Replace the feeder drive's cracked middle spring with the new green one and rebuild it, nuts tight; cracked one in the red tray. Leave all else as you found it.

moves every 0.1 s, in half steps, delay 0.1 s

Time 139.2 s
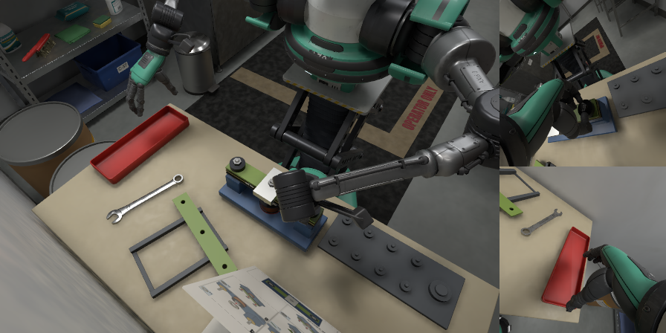C553 R430646419500600500426500433096t515488623i521606624m504606625r487607622l472604602e454595521 L528646334500600500460500408009t518471607i518436608m506457574r490460566l478461559e593588333

L500500500500496500500t500498500i500505500
Lt500498500i500501500
L500498500500490500500t500497500
L502500499500452500500t500499498i500504498e535498499
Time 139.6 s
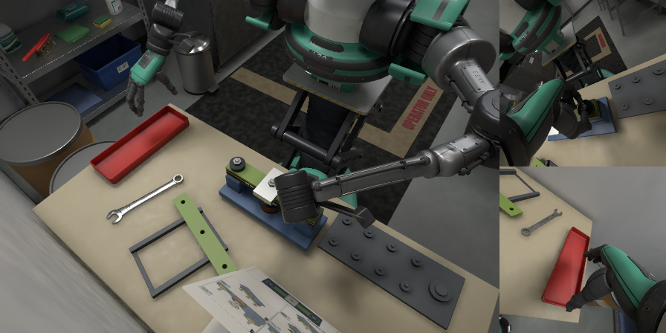C553 R430646419500600500426500433096t515488623i521606624m504606625r487607622l472604602e454595521 L528646334500600500462500408006t518469607i518439608m506457574r490460566l478461559e593588333

L501500497500410500500t501494496i502509495m500500498r500499498l501500498
L503500496500388500500t502489494i503513493m500500497r500500497e591500506
L503498496500384500500t502487494i503514492m500500497l501499497
L503498496498384501500i502515492m500500497r500500497
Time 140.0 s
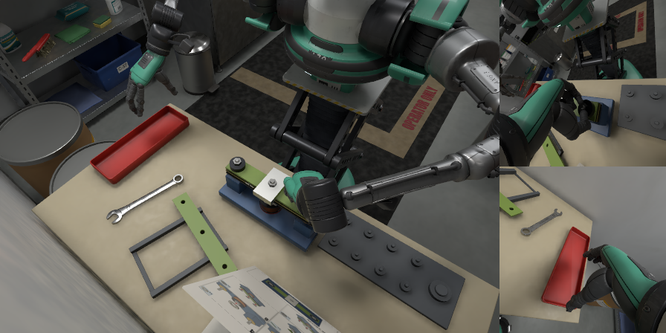C553 R430646419500600500426500433096t515488623i521606624m504606625r487607622l472604602e454595521 L528646333501600499514499401005t517468606i519440608m506456572r490460564l479460558e605588333

L504498498498382501500t502487494m500500497r500500497l500500498e604502528
L504498498499384503500m500500497r500500497l500500498
L503498496501388502500m500500497r500500497l500500498e584496533
L504498498501398502500
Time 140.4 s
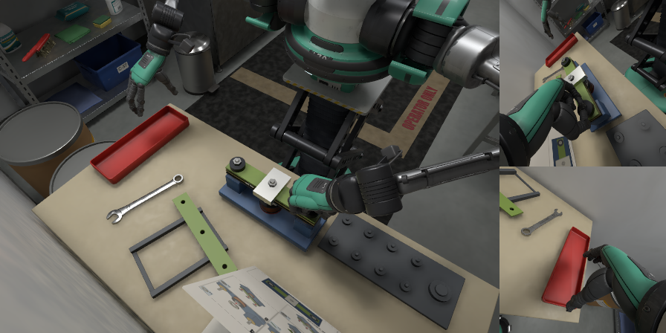C553 R430646419500600500426500433096t515488623i521606624m504606625r487607622l472604602e454595521 L529646333501600500588499452003t517467606i518441608m506456568r490460561l479460555e629588340

L502498499499406503500m500500497r500499497l500499498
L503498501498412501500
L503498501500414500500m500500497l500499498
L503498501500414500500m500499498r500499498l500499498e501504497
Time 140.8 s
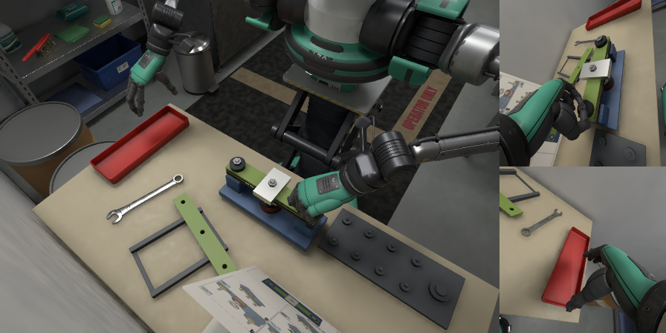C553 R430646419500600500426500433096t515488623i521606624m504606625r487607622l472604602e454595521 L529646332501600500600499510003t518467606i518441608m506456565r490459558l478459553e635588344

L501498502498410501500
L501498502497404499500
L501498502497400499500m500499499r499498499
L501498502497392499500e410468465
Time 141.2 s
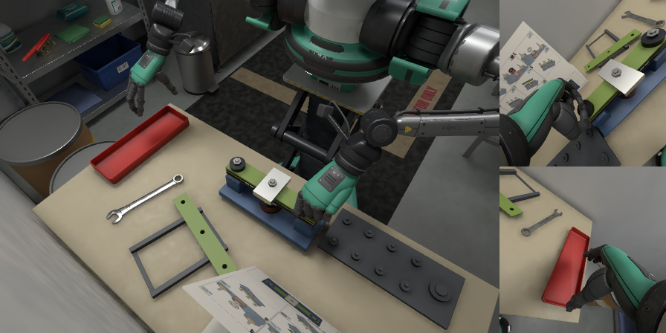C553 R430646419500600500426500433096t515488623i521606624m504606625r487607622l472604602e454595521 L530646333500600501567499574004t518467606i518441608m506455563r490458556l478458551e629586341

L501498502497386499500
L498498501499382498500e376466472
L498498501499382498500
L499498503498384496500e384484488
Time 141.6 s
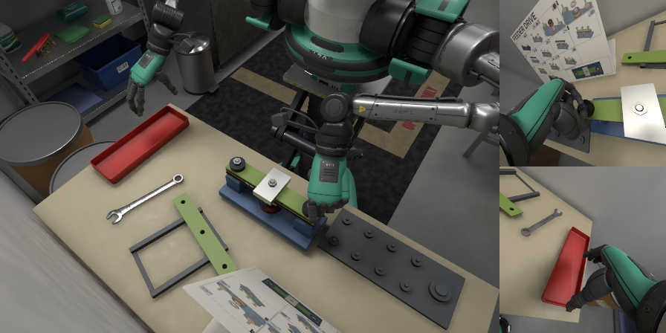C553 R430646419500600500426500433096t515488623i521606624m504606625r487607622l472604602e454595521 L530646333499600501492499600004t518467606i518441608m506455562r490457555l478458551e606580335

Re501498502 L499498503498398496500e404470503
L500498500498438496500
hold
hold
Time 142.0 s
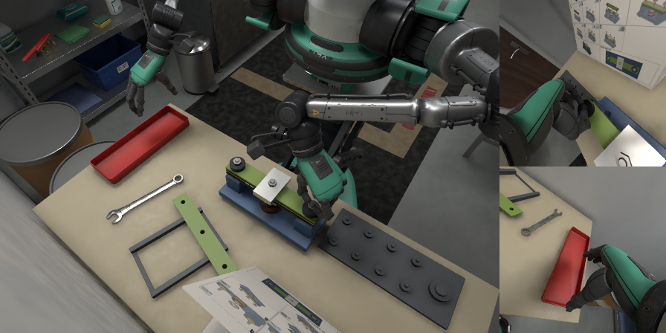C553 R430646419500600500426500433096t515488623i521606624m504606625r487607622l472604602e454595521 L530646334499600500439500579004t518467606i518441608m506455562r490457555l478458551e594577335

hold
L499498498502502499500t501492496i502510495
L499498498500504500500t500498499i500503499
L499498498500506500500t500501500i500499500
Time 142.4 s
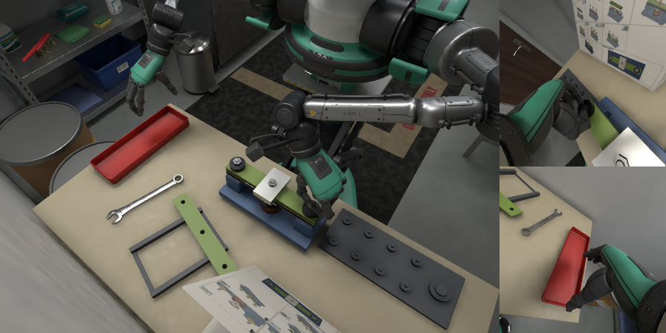C553 R430646419500600500426500433096t515488623i521606624m504606625r487607622l472604602e454595521 L530646334500600500439500579004t518467606i518441608m506455562r490457555l478458551e594577335

L499498498500514500500t500502500i500499500
L501500497502550499500t500502500i500498499e537490503
L503500496502590499500t500503500i500498499
L503498496500612500500t500507501i499492499m500501503r500501502l500501501
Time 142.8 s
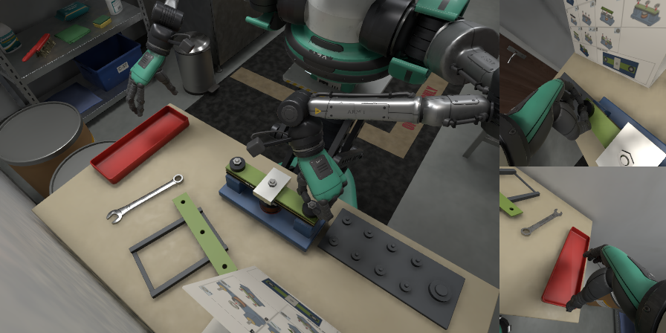C553 R430646419500600500426500433096t515488623i521606624m504606625r487607622l472604602e454595521 L529646333499600500453499588007t517469607i518439609m506455562r490457555l478458551e597576335

L504498498500616500500t499508500m500501506r501504503l501502505e613518515
L501500497500618500500t499507499i499495500r500501505l500501503
L497500499500616500500t500501499m500500506r500501504l501502506
L497500499501610502500t500498500m500500506r500500507e598538533
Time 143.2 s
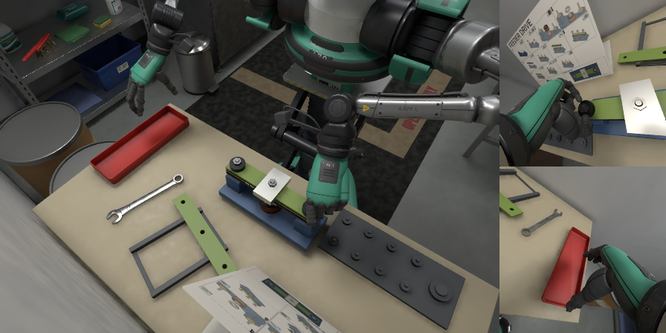C553 R430646419500600500426500433096t515488623i521606624m504606625r487607622l472604602e455595521 L530646332501600501541499591019t517478606i517431608m506456568r490459560l478460554e625581340

L499500498501606502500t500497500m500501505r500501505
L499500498501598502500t500498500r500500504l500500502
L499498498501592502500
L496498497501588502500m500500501
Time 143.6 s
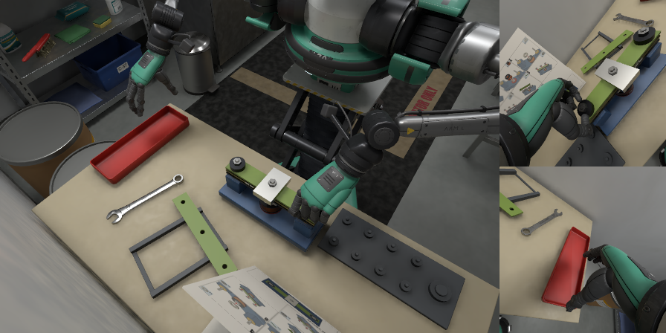C553 R430646419500600500426500433096t515488623i521606624m504606625r487607622l472604602e454595521 L529646333502600500592499539016t517475606i517431608m506457574r490460565l478461559e636587344

L496498497502586504500
L496500500503588501500
L498500501502594499500
L497500504500604500500
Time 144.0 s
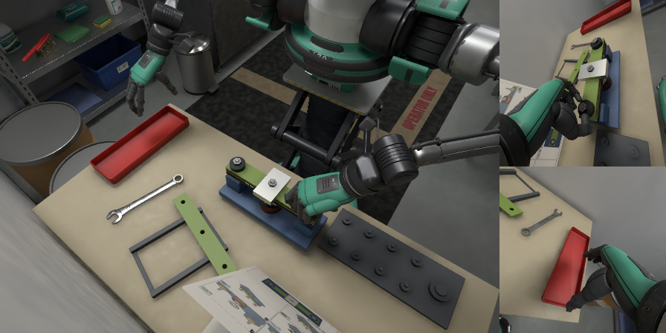C553 R430646419500600500426500433096t515488623i521606624m504606625r487607622l472604602e454595521 L529646332501600500597499477016t517475606i517431608m506457574r490460566l478461559e631588341

L497500504501614502500
L497500504503618501500
L497500504503616501500
L498498505500616500500e398496480
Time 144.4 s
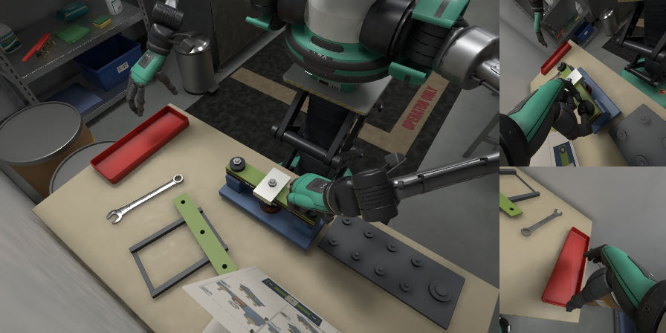C553 R430646419500600500426500433096t515488623i521606624m504606625r487607622l472604602e454595521 L528646333501600500560499420016t517475606i517431608m506457574r490460566l478461559e618589336

L500498504500618500500
L502498504499618498500
L504502503499596498500e427496499
L502500499499550498500
